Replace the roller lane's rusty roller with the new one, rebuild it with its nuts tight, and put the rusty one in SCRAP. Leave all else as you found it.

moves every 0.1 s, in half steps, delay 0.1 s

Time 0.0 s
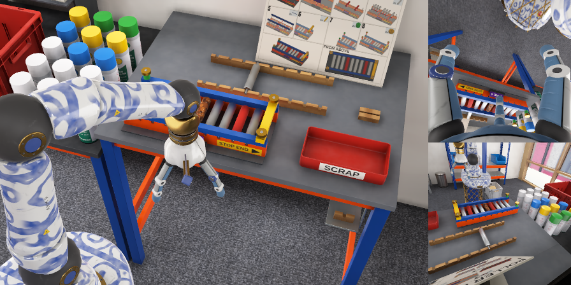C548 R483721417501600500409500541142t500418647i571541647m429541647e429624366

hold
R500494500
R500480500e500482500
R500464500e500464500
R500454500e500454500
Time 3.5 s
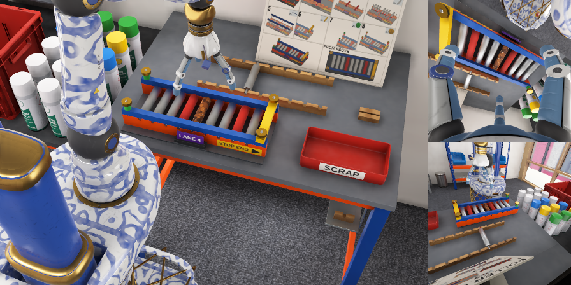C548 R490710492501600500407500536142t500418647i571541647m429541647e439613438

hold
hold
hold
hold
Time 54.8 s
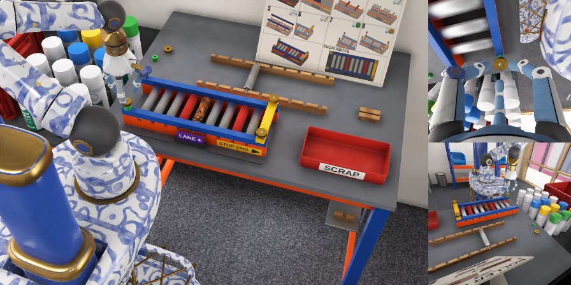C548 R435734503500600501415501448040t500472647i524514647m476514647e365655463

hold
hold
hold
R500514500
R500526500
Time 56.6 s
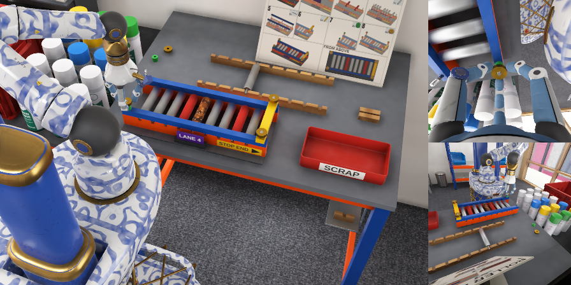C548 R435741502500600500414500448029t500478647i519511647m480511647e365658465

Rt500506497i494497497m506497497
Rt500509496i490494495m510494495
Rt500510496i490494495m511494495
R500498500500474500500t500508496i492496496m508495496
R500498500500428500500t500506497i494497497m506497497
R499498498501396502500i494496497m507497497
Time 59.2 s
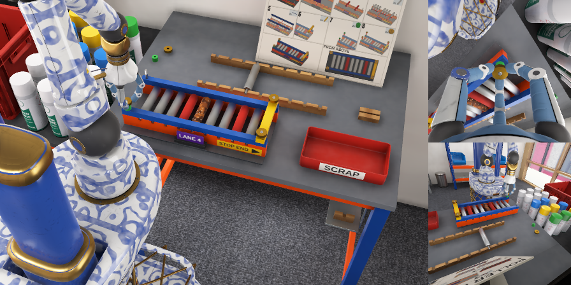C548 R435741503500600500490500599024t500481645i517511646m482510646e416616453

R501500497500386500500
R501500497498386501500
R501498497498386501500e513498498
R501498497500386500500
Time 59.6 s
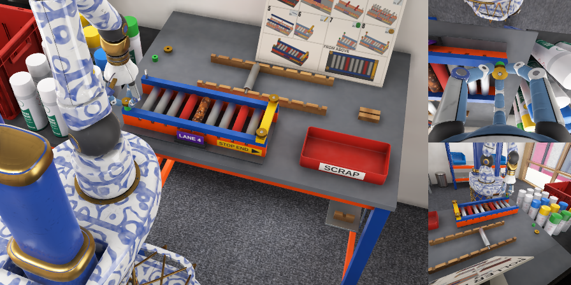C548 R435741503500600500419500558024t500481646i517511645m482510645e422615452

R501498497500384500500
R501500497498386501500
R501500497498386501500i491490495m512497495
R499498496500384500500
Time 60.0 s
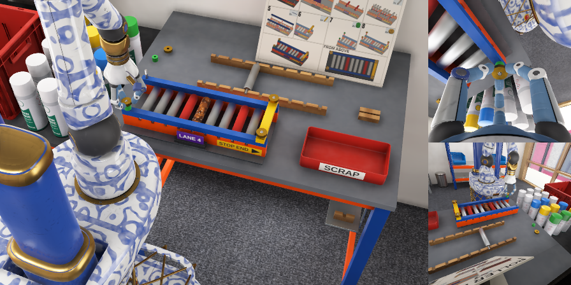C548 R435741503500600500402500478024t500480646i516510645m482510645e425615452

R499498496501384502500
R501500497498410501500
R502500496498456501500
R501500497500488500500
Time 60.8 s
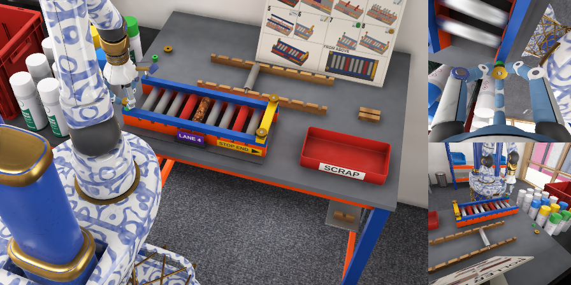C548 R435741503500600501451501413024t500480646i517509646m483509645e427615452

R500498500500536500500t500499500i501501500m499500500e488502501
R500500500499554498500t500499500m499501500
R499498498499582498500t500498500i502501500m499501500
R500496500500606500500t500498500i502501500m497501500
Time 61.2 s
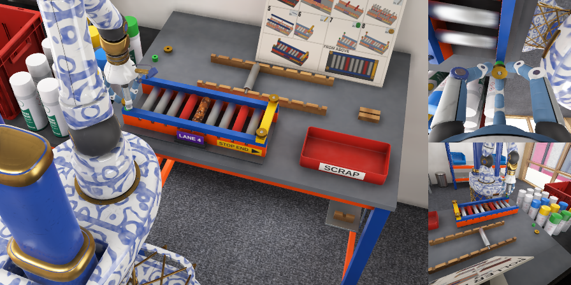C548 R435741503500600500436500423027t500478646i519510646m481510646e425615452

R500496500500616500500t500497500i503502500m497501500
R500498500499616498500
R500500500499616498500t500498500i503502500m498502501
R500500500500618500500t500498500m498502501e484502501
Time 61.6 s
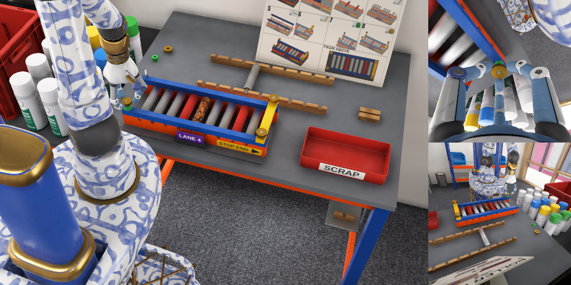C548 R435740503500600500400500500034t500475647i522512646m479512646e424615451

R500500500500618500500m498502501
R500498500500620500500i501501500
R500498500499618498500t500499500e477504501
R500500500499618498500
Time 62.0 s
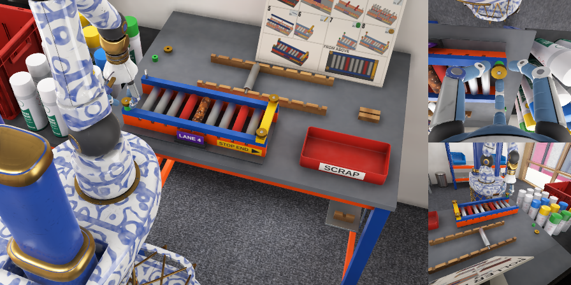C548 R435740503500600500436500577038t500473647i524513646m477514647e421615452

R500500500500618500500m499500500
R502500499500618500500e468506502
R502500499500618500500
R498500501499616498500e451512506
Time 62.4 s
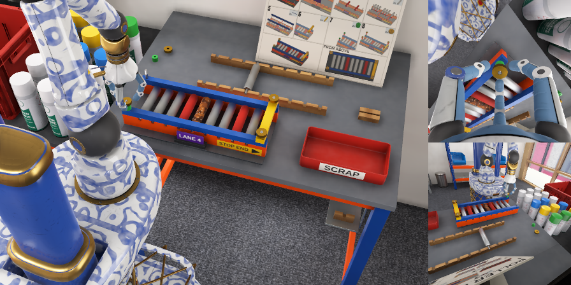C548 R435740502500600500518500598039t500472647i524514646m476514647e415617452

R500500500499616498500
R500500500500618500500e440522507
R500500500500618500500
R500500500499618498500
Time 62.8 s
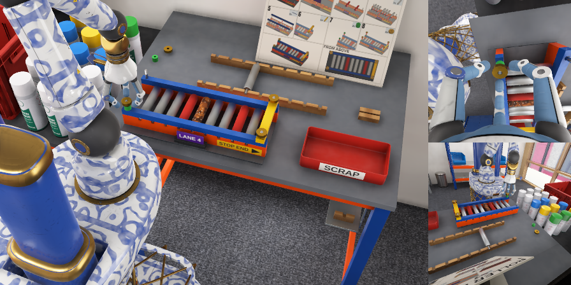C548 R435740503500600500587500550040t500472647i524514646m476514647e404620454

R500500500499618498500
R502500499501616497500
R502500499502616499500
R499500498500618500500
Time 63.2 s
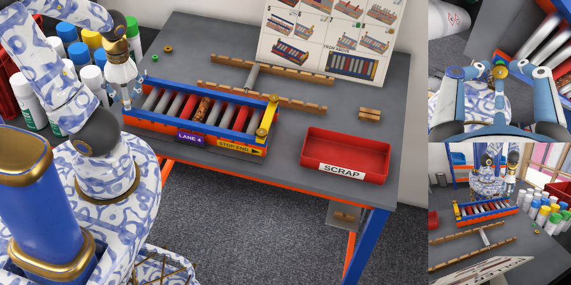C548 R435740502500600500594500466040t500472647i524514646m476514647e390628456

R500500500498618501500e439554520
R500500500500618500500
R500500500500616500500
R502500499499618498500
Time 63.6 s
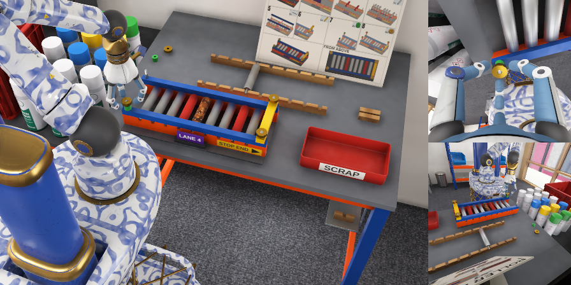C548 R435740502500600500534500406040t500472647i524514646m476514647e377639459

R502502499497618499500
R500502500500618500500
R500504500500616500500
R502504499500610500500
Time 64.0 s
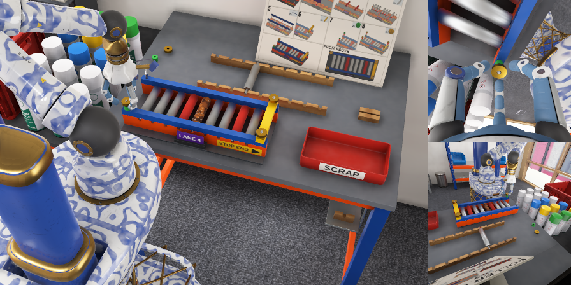C548 R435740502500600500450500413040t500472647i524514646m476514647e369650463

R503502501498570501500e484534516
R500500500498526501500
R500500500
hold
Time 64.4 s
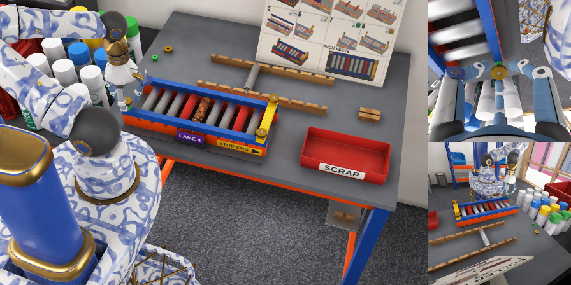C548 R435741502500600500413500451040t500472647i524514646m476514647e365658465

Rt500503500i498499500m503499500
Rt500505500i496498500m505498500
Rt500505500
Rt500505500i496498500m504497500
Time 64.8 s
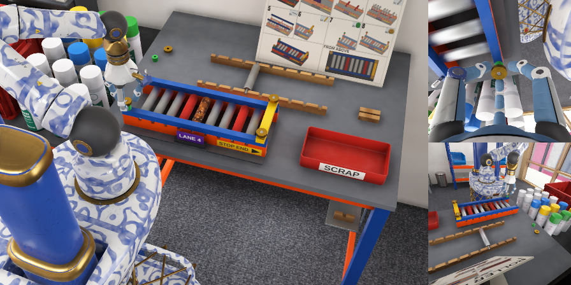C548 R435741502500600500413500451033t500476647i522512646m479512647e365657465

Rt500505500i496498500m504497500
Rt500503500i496498500m503498500
Rt500503499i497499499m504498498
Rt500506497i494497497m508495496
R500500500500492500500i494496496m508495495
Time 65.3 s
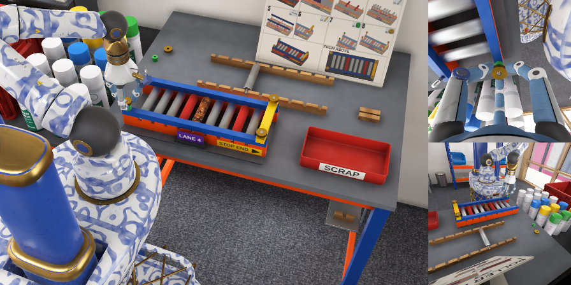C548 R435741502500600500413500451026t500479647i518511647m482511647e365657465

R500500500500452500500t500508497i493495497m509494496
R500498500503406501500
R500498500501384502500t500508497i493495497
R500500500500382500500t500509496i492494496m510494495
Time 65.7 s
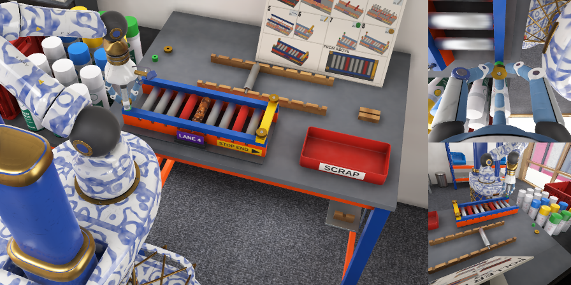C548 R435741502500600500427500431024t500480646i517510646m483510646e368653464

R500500500502382499500t500510495i491494495m512493494e530452484
R499498498503382501500t500510496i490493495
R499498498500380500500m512492494
R500498500500380500500
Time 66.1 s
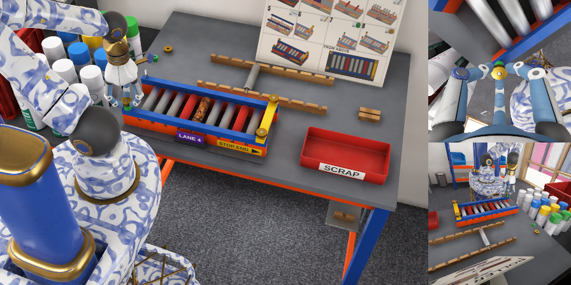C548 R435741502500600500517500401023t500480646i517510646m483510646e375641461

R497498499500380500500
R499500498501380502500
R499500498501380502500e559454484
R499498498500382500500
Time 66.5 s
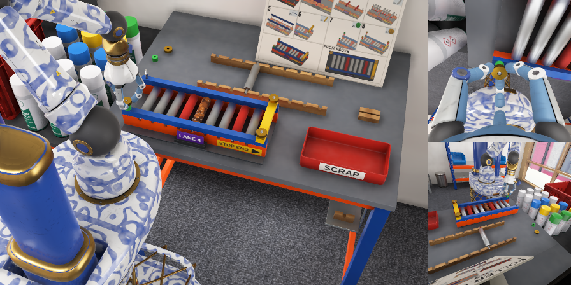C548 R435741503500600500587500451023t500480646i517510646m484510646e387630458

R499498498500382500500
R499500498498380501500
R499500498498382501500
R499498498500380500500
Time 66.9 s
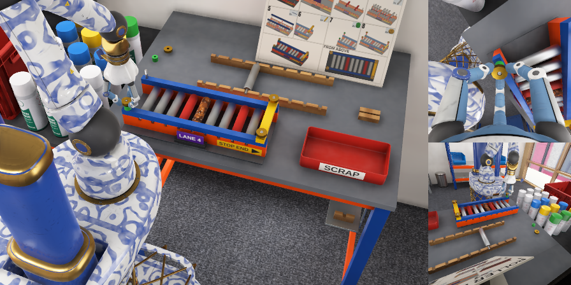C548 R435741503500600500597500526023t500481646i517511646m484510646e400622455

R499498498501380502500i490491495m511491494e555480489
R499500498499382503500
R499500498498382501500
R501498497500382500500
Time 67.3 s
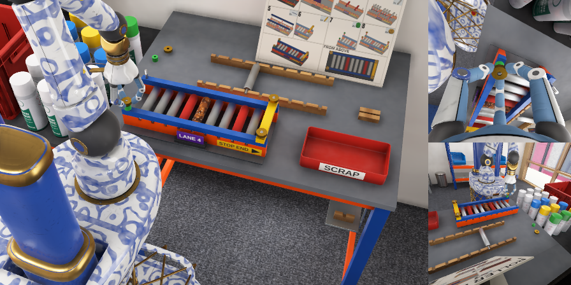C548 R435741503500600500542500591023t500481646i517511646m483510646e412617453

R501500497500380500500
R499500498500380500500e522496497
R499498498498380501500
R501500497498382501500
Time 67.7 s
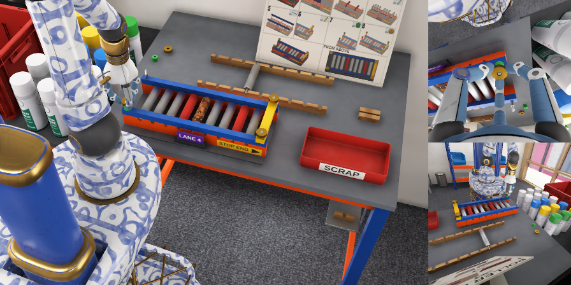C548 R434741503500600500447500585023t500480646i516510646m483510646e420616452

R502500499500382500500i492492495
R502500499501380502500
R502500499501380502500
R500500500500382500500
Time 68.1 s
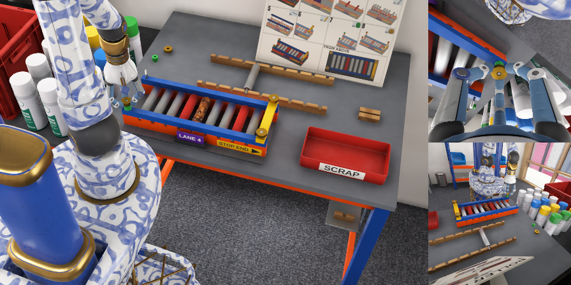C548 R434741503500600500401500513023t500480647i516510646m483510646e424615452

R500500500500382500500e503500501
R500500500500382500500
R500500500500386500500
R500498500500392500500
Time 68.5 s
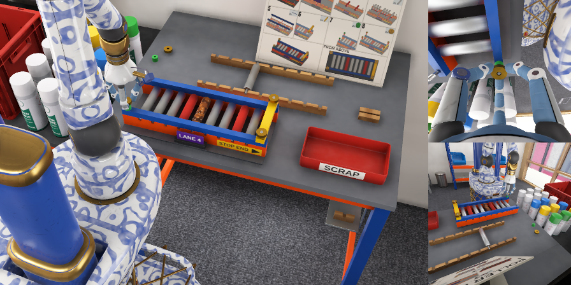C548 R435741502500600500419500441023t500480647i517510646m483509646e426615452

R500498500500426500500
R500500500501468502500
Ri492492496m510493495
R500498500500500500500t500508497i495494497m507494497
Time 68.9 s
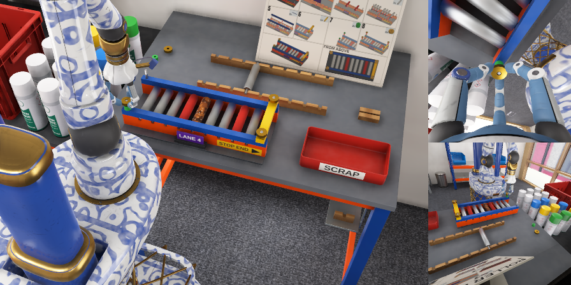C548 R435741502500600500472500404023t500480647i517510646m483510646e427615451

hold
hold
R500500500500508500500m506495497
R500500500500518500500t500504499i498498499m503498499
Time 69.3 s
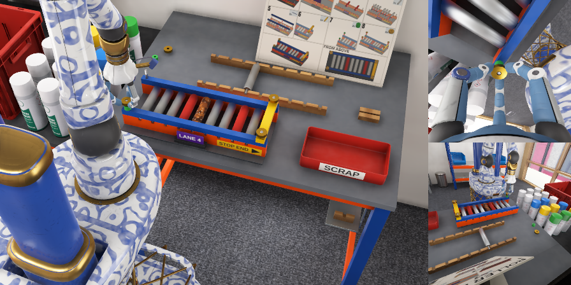C548 R435740502500600500472500404024t500480647i517510646m483510647e427615451

R500500500500534500500t500499500i500501500m499500500
R500500500500552500500t500499500i501501500
R500498500500580500500t500498500i501501500m498500500
R500496500500602500500t500498500i502501500m498500500
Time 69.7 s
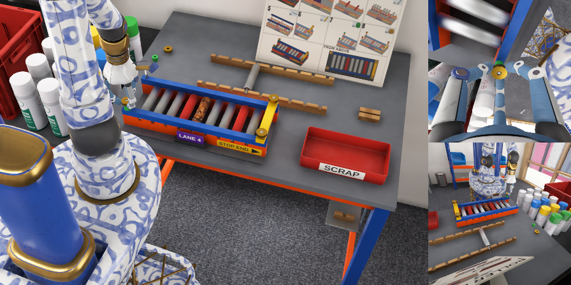C548 R435740503500600500449500414027t500478647i518510646m482511647e427615451

R502496499500612500500t500497500i503502500m497501500
R502498499499612498500t500495499i505503500m495503499
R500498500497614499500
R498500501500614500500m497502500
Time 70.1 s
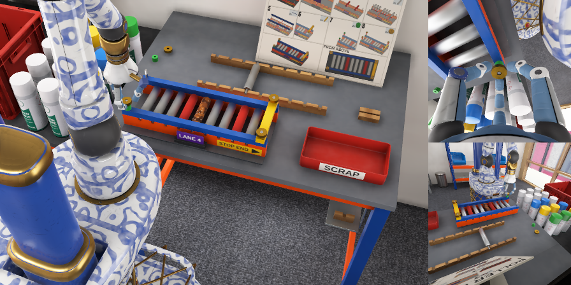C548 R435740502500600501406500465032t500475647i521511646m480512647e426615451

R500500500500614500500
R500500500500614500500e485502503
R500498500500614500500
R500498500499616498500
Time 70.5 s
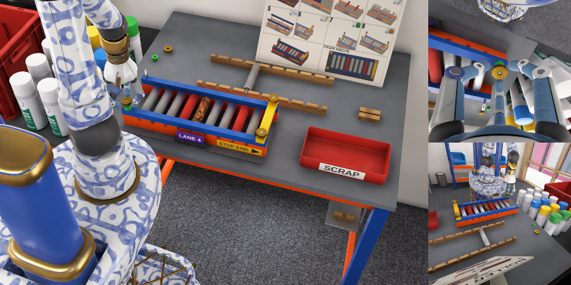C548 R435740502500600500417500555040t500472646i524513646m476514647e424615451

R502500499499616498500
R500500500500614500500
R500500500500612500500e477504501
R500500500500614500500
